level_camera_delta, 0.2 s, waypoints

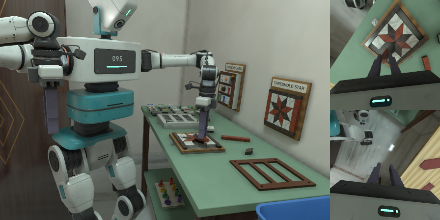R -295 211 580, 0 100 0, 57 0 -82, 33. L 178 324 896, 0 100 0, 43 0 90, 26. Base. Camera 392, 1 25 97, 100 -6 0

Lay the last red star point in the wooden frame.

R500501500 L502510520501510499474 B500500500
